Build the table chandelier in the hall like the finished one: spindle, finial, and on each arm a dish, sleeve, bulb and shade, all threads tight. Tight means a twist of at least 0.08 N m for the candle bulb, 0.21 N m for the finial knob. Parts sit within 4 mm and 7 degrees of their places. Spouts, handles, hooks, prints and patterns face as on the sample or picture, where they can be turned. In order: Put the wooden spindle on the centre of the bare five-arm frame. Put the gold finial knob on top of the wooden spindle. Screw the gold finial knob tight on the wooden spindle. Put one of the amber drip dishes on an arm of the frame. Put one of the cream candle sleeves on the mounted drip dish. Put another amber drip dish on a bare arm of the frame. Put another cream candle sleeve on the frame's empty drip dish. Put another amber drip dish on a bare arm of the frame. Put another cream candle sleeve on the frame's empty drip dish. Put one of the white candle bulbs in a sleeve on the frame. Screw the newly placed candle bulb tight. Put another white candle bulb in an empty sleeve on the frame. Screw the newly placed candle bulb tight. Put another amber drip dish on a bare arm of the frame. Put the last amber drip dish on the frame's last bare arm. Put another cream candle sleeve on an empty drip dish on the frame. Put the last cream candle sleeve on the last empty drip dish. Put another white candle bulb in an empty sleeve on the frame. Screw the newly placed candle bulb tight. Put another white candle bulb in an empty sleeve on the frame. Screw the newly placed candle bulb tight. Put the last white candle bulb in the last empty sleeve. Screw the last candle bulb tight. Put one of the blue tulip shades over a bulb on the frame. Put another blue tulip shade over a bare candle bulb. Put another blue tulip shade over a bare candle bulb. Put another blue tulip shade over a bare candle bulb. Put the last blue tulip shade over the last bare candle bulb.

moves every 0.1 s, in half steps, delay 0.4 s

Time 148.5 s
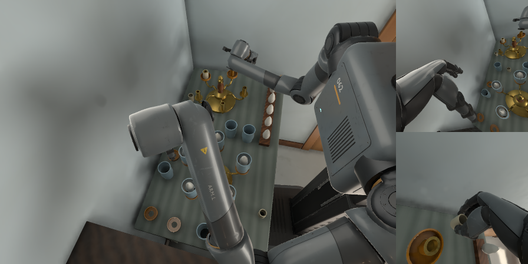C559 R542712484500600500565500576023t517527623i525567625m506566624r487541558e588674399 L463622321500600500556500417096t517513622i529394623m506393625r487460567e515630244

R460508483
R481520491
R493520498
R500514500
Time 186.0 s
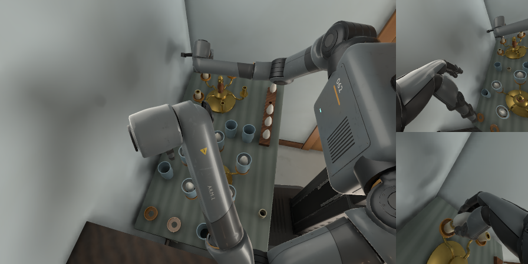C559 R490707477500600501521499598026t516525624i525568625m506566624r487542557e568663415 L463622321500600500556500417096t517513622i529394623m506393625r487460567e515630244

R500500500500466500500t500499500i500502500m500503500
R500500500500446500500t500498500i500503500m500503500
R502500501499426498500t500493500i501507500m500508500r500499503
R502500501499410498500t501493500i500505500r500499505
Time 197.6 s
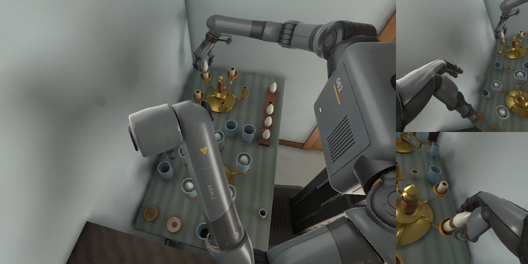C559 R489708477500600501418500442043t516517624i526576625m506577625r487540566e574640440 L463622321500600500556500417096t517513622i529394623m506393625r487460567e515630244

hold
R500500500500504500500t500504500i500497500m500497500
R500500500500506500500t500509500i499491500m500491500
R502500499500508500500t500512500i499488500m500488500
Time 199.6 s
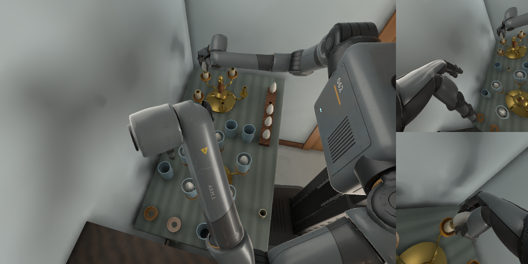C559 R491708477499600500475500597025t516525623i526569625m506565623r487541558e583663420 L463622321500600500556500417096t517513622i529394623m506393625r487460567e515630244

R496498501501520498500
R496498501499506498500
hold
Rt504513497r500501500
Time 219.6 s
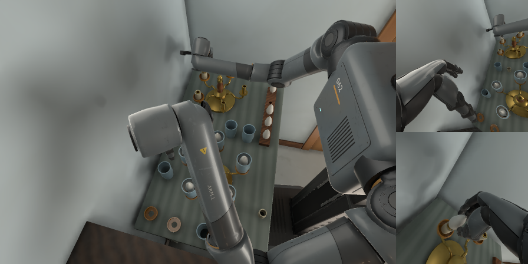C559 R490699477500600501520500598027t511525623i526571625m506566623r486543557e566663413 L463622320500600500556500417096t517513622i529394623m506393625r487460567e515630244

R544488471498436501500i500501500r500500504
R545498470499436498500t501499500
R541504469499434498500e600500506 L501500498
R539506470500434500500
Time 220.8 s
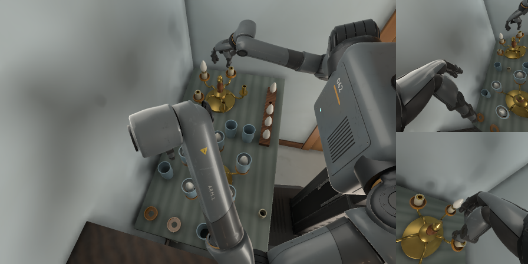C559 R514690460500600501413500550051t517513624i527580625m506580625r487540567e616661417 L463622321500600500556500417096t517513622i529394623m506393625r487460567e515630244

R542516473498436499500
R542520473498436499500
R544522473498434499500
R544522473498434499500
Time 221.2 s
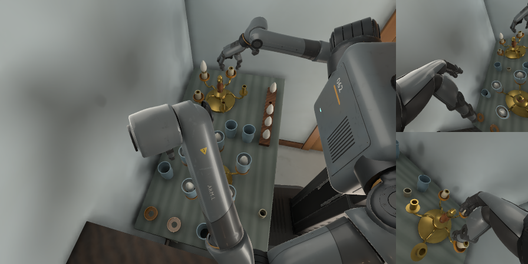C559 R523692454500600501400500502051t517513624i527580625m506580625r487540567e629651421 L463622321500600500556500417096t517513622i529394623m506393625r487460567e515630244

R544524473499434498500
R542524473499434498500
R542524473498434499500
R544522473498434499500
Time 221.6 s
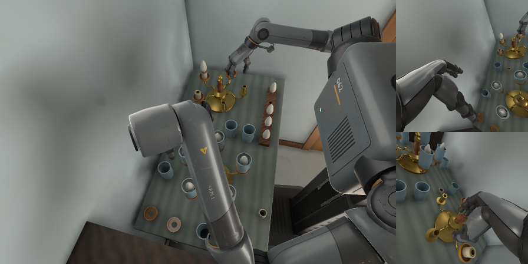C559 R534697447500600501414500448051t517513624i527580625m506580625r487540567e633644424 L463622321500600500556500417096t517513622i529394623m506393625r487460567e515630244

R544522473499434498500
R544524473499436498500
R544524473499436498500
R542522473499436498500
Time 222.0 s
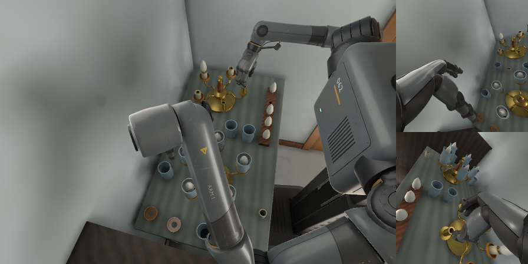C559 R542701441499600500445500416051t517513624i527580625m506580625r487540567e632640427 L463622321500600500556500417096t517513622i529394623m506393625r487460567e515630244

R542522473499434498500
R542522471499434498500
R544522471499434498500
R544522471500434500500
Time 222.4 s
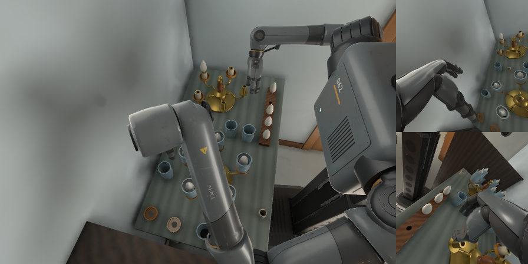C559 R553707434500600500498500400051t517513624i527580625m506580625r487540567e630637431 L463622321500600500556500417096t517513622i529394623m506393625r487460567e515630244

R544522471500436500500
R542522471501436498500
R538526474501442498500
R531530478500452500500
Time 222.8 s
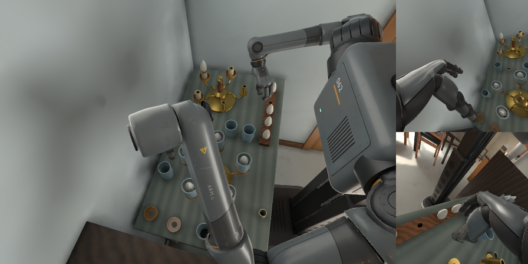C559 R561711429500600500541500409051t517513624i527580625m506580625r487540567e628634434 L463622321500600500556500417096t517513622i529394623m506393625r487460567e515630244

R521528486500468500500
R510520493500484500500
R504514499500494500500
R502508499500498500500
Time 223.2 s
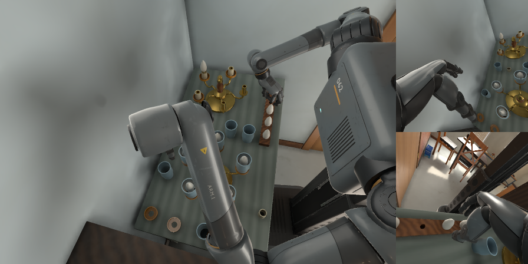C559 R570718422500600500578500437051t517513624i527580625m506580625r487540567e626631437 L463622321500600500556500417096t517513622i529394623m506393625r487460567e515630244

hold
hold
hold
hold
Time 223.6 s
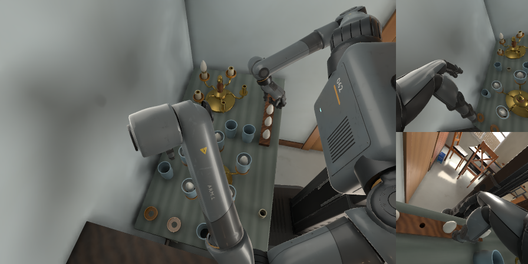C559 R571721422500600500581500442051t517513624i527580625m506580625r487540567e625631437 L463622321500600500556500417096t517513622i529394623m506393625r487460567e515630244

R501520502
R499542502
R498554501
R500556500
R500546500
R500534500
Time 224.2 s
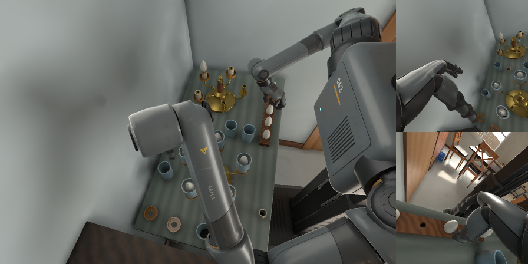C559 R571727422500600500581500441051t517513624i527580625m506580625r487540567e624634437 L463622321500600500556500417096t517513622i529394623m506393625r487460567e515630244

R500520500
R500510500
hold
R502502499
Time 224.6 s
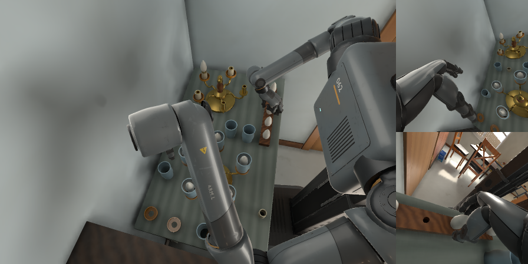C559 R571736422500600500581500441051t517513624i527580625m506580625r487540567e621639435 L463622321500600500556500417096t517513622i529394623m506393625r487460567e515630244

hold
hold
hold
hold
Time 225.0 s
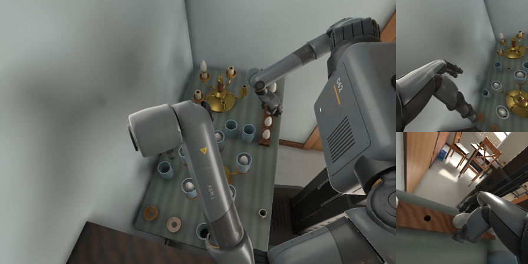C559 R571737422500600500581500441051t517513624i527580625m506580625r487540567e621640435 L463622321500600500556500417096t517513622i529394623m506393625r487460567e515630244

hold
R500498500
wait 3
Rt500506500i499495500m500494500
Rt500512500i499489500m500489500
Rt500512500i499488500m500488500
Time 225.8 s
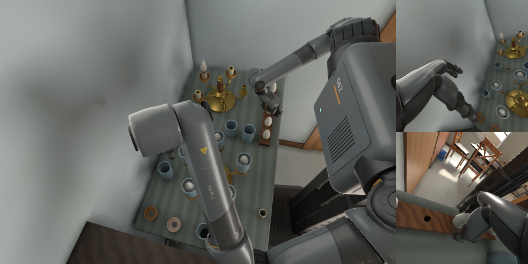C559 R571737422500600500581500441051t517513624i527580625m506580625r487540567e621640435 L463622321500600500556500417096t517513622i529394623m506393625r487460567e515630244

Rt500511500i499488500m500489500
Rt500502500i500498500m500495500
Rt501502499i500499499m500499499
Rt501509498i500497499m500498499r500500498
Rt501514497i500494499m500496498r500500497
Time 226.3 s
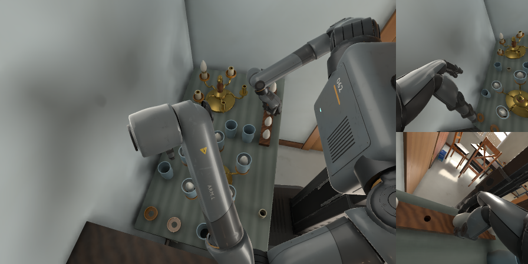C559 R571737422500600500581500441029t516523624i525569625m506567625r487540567e621640435 L463622321500600500556500417096t517513622i529394623m506393625r487460567e515630244

R499486498t501510498i500495499r500500497
R498460499t501510498i499493499m500494499r500500497
R482440503500506500500r500500497e509480508
R455432509500514500500t501511497m500494498r500500497
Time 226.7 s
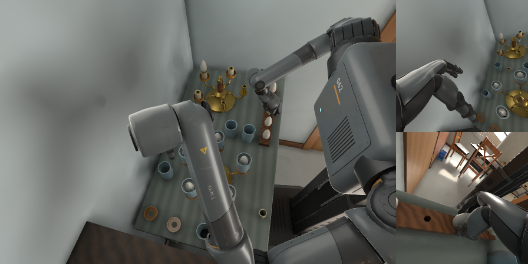C559 R571737422500600500581500441028t517524624i526569625m506567625r487540565e621640435 L463622321500600500556500417096t517513622i529394623m506393625r487460567e515630244

R427434515500522500500t501513497i499492498r500500497
R402436520500530500500t501514497m500494497
R388440524500536500500t502515497i499492498r500501498
R386442523500536500500t501513497i499493498m500495498r500501498e426500524
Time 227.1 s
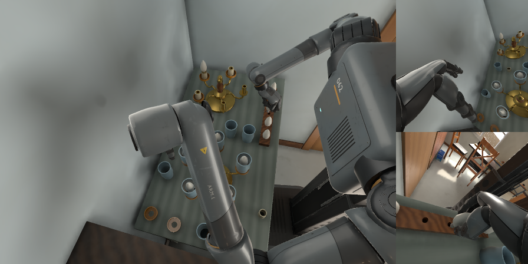C559 R565724423500600500577501436027t516524623i525569625m506566625r487540561e622636436 L464621321500600500556500417096t517513622i529394623m506393625r487460567e515630244

R386442523498536501500t501511498e419496523
R384444525500536500500i500494499m500496499r500501499
R384448523501536502500t501512498i499493499m500495499
R384448523501536502500t501511498i500494499m500496499r500501499
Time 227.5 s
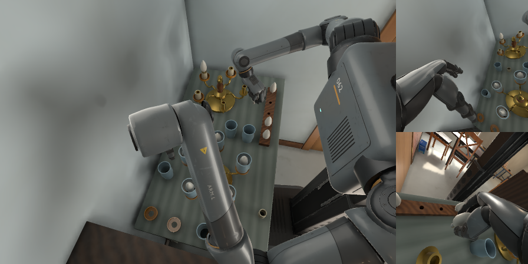C559 R540710428500600501557500418027t516524623i525568625m506566624r487541558e609638440 L463622321500600500556500417096t517513622i529394623m506393625r487460567e515630244

R382456524501538502500m500495498r500501499
R378468525501538502500t502513497i499493498m500494498
R378480525501538502500t502515497i499492498
R380488524501538502500m500494498
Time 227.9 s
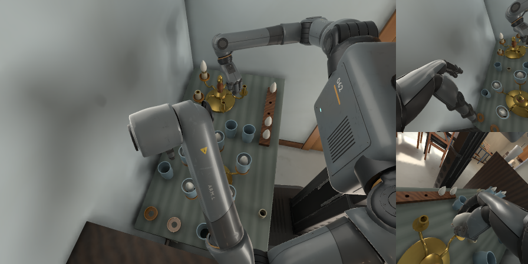C559 R518700433500600500536500407027t516524624i525569625m506567625r487542557e590640442 L463622321500600500556500417096t517513622i529394623m506393625r487460567e515630244

R398500521501534502500
R428516517502524501500
R459528510502514501500
R483528505
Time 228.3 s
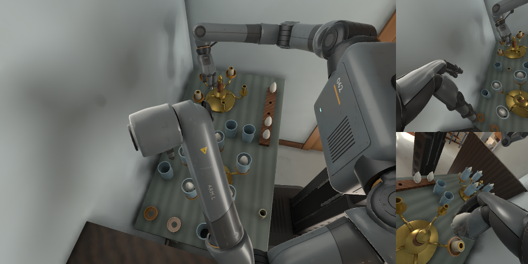C559 R488695439500600499504499400027t516524624i525568625m506566625r486543556e568640438 L463622321500600500556500417096t517513622i529394623m506393625r487460567e515630244

R497522503t501513497m500495498
R501512502t501511497i500493498
R500508500
Rt501511498i500494499m500496499
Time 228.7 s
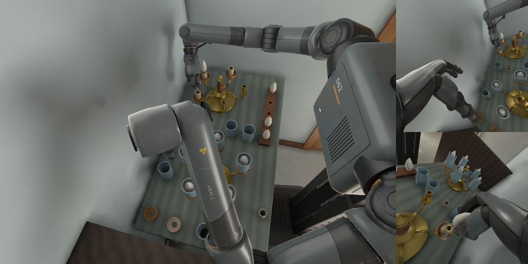C559 R479700440501600500495500400027t516524624i525568625m506566625r486543556e557640433 L463622321500600500556500417096t517513622i529394623m506393625r487460567e515630244

hold
hold
hold
R502504499498502501500
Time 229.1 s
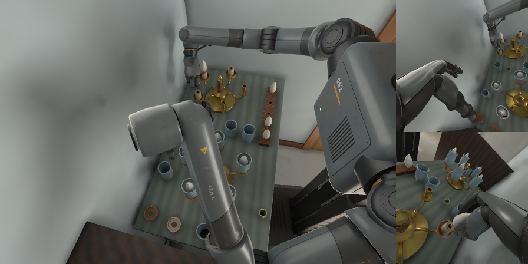C559 R479701440500600500495500400027t516524623i525568625m506566624r486543556e557640432 L463622321500600500556500417096t517513622i529394623m506393625r487460567e515630244

R502512499
R502522499
R500526500
R500520500
R500510500
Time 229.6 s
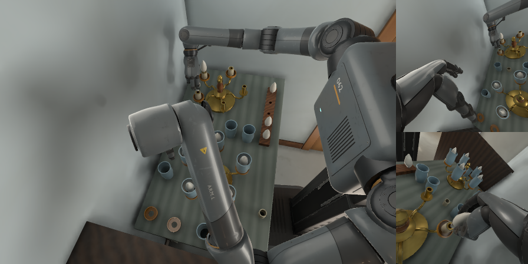C559 R480702440500600499494499400027t516524624i525569625m506567625r486543556e557640432 L463622321500600500556500417096t517513622i529394623m506393625r487460567e515630244

R501506498m500495498
Rt502513497i499493498
Rt502515497i499492498m500494498
Rt502516496
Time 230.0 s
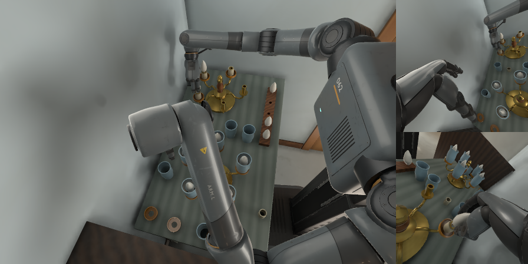C559 R480706440500600499494499400027t516524624i525569625m506566625r486543556e555641431 L463622321500600500556500417096t517513622i529394623m506393625r487460567e515630244

R500504500500504500500
R500504500500526500500t502515496
R502504499500552500500
R502504499500578500500
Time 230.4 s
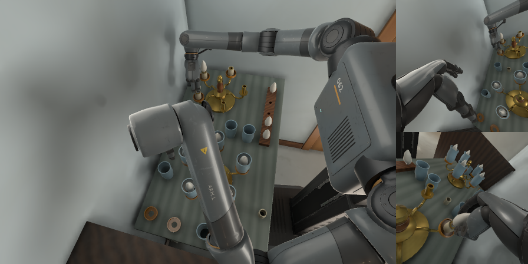C559 R480706440500600499494499400027t516524624i525568625m506566624r486543556e556641431 L463622321500600500556500417096t517513622i529394623m506393625r487460567e515630244

R502504501499596502500
R504504501499604502500
R504504499500606500500
R503504497500606500500
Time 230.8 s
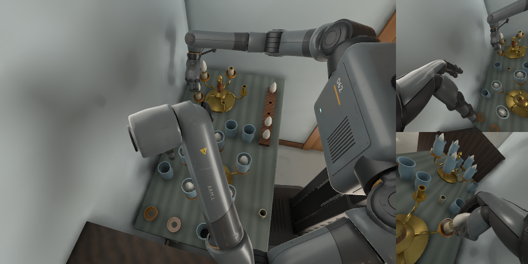C559 R480706440500600500459500409026t516524623i525568625m506566624r486543556e567646434 L463622321500600500556500417096t517513622i529394623m506393625r487460567e515630244

R503504497501604502500
R503504497501604502500e538560437
R503504495501606502500
R503504495501606502500
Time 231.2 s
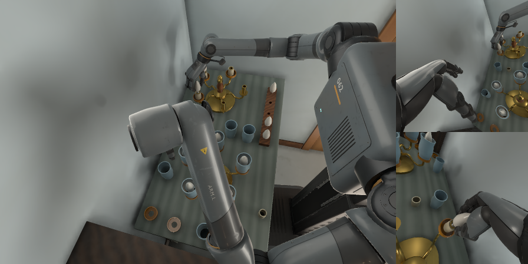C559 R480706441500600500403500474026t516524623i525568625m506566624r486543556e588653432 L463622321500600500556500417096t517513622i529394623m506393625r487460567e515630244

R501504496501606502500
R501504496502606499500
R501504496502606499500
R501504496500606500500
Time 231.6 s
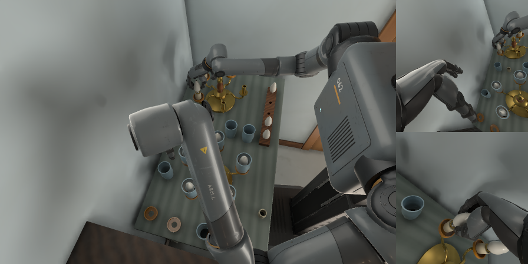C559 R480706441499600500413499550026t516525623i525569625m506566624r486543556e591666417 L463622321500600500556500417096t517513622i529394623m506393625r487460567e515630244

R501504496500602500500e412498448 L500500500
R499504496502588499500
R499502496502568499500
R501502496500538500500
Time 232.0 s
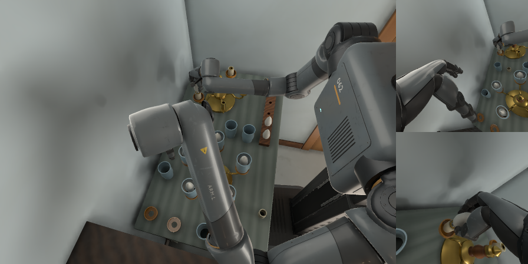C559 R480707441499600500475499597026t516525623i526569625m506567624r486543556e577672399 L463622321500600500556500417096t517513622i529394623m506393625r487460567e515630244

R501502496499514498500
hold
hold
R500502500498498501500t502510498i499493498m500495498e505500509
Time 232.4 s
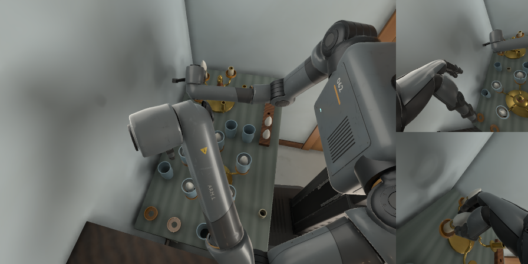C559 R480707440500600501515499599026t516525623i526569625m506567625r486543556e564670393 L463622321500600500556500417096t517513622i529394623m506393625r487460567e515630244

R500500500496494501500t500503500i500497500m500498500e511500516
R500500500498490501500t500499500i500501500m500501500
R500500500500484500500t500499500i500501500m500501500
R500500500500464500500t500499500i500502500m500502500
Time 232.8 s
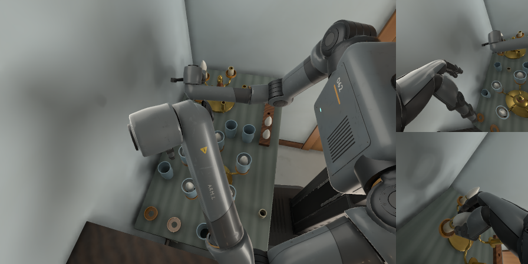C559 R480707440500600501515499599027t517525623i526569625m506567624r486543556e563670394 L463622321500600500556500417096t517513622i529394623m506393625r487460567e515630244

R500500500500442500500t500498500i500502500m500502500
R501500502500418500500t500494500i501505500m500507500r500499502
R501500502498402501500t500494500i501505499m500509499r500499505e583498555
R501498502498394501500t500496500m500506499r500498506
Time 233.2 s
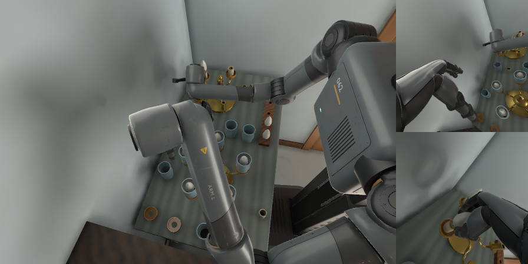C559 R480707440500600500500500600030t517523623i526571625m506569625r486543556e568671397 L463622321500600500556500417096t517513622i529394623m506393625r487460567e515630244

R501498502500392500500i500501500m500502500r500498506
R501500502500392500500r500499505
R500500500498392501500
R498498501498392499500r500500502
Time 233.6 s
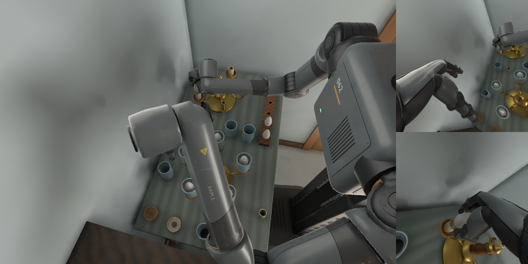C559 R480707440500600500428500569043t516518623i526576624m506577624r487541562e584670408 L463622321500600500556500417096t517513622i529394623m506393625r487460567e515630244

R499498502498392499500
R499498504498392499500r500500501
R499496502498394501500e436450539
R498494501496392501500
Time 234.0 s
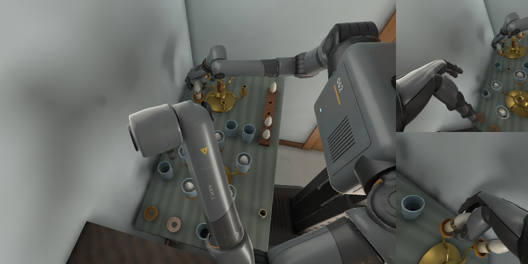C559 R480707440501600501400501504043t516517623i526576625m506577625r487540566e592659426 L463622321500600500556500417096t517513622i529394623m506393625r487460567e515630244

R498496499496394499500
R496494499498410499500
R498494499499432498500
R499496498499462498500
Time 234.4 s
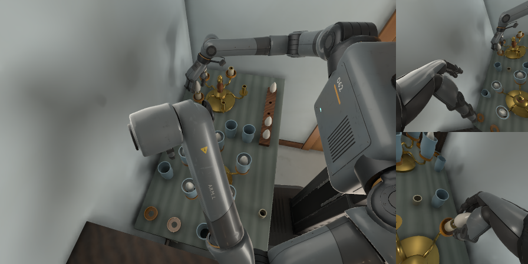C559 R480707440500600501429501430043t516517623i526576625m506577625r487540567e579647436 L463621321500600500556500417096t517513622i529394623m506393625r487460567e515630244

R502498499
R502498501500498500500
hold
hold
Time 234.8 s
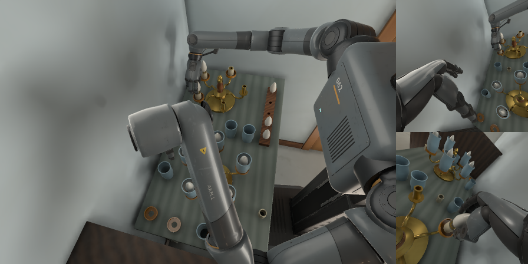C559 R479707440500600500473500404043t516517623i526576625m506577625r487540567e563642434 L463622321500600500556500417096t517513622i529394623m506393625r487460567e515630244

hold
hold
R502500499500504500500t500505500i499494500m500494500
R502500499500506500500t500511500i499488500m500489500
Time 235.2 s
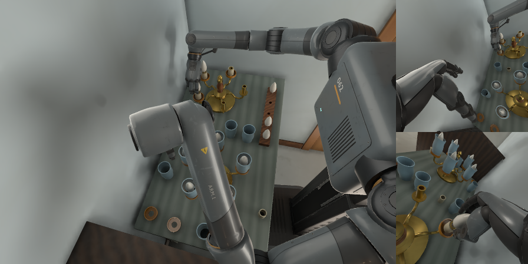C559 R480707440500600500474500404043t516517623i526576625m506577625r487540567e563642434 L463622321500600500556500417096t517513622i529394623m506393625r487460567e515630244

R500500500500508500500t500511500i499488500m500488500
R500500500500512500500t500499500i499494500m500495500
R500500500500532500500t501501499i500497499m500500499
R500500500500556500500t501507499i500495499m500499499r500500499
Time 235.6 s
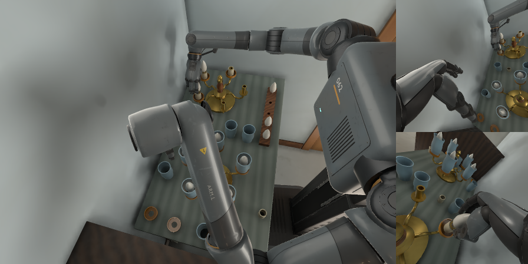C559 R480707440500600500471500404033t516522623i526570625m506571625r487540567e564642434 L463622321500600500556500417096t517513622i529394623m506393625r487460567e515630244

R502502501501582502500t502514497i499494498m500495498r500500497
R502502501501600502500t501515497i499493498m500494498
R502502501500604500500t502515497i499492498r500500497
R502500499501604502500i499491497r500500497e569540474
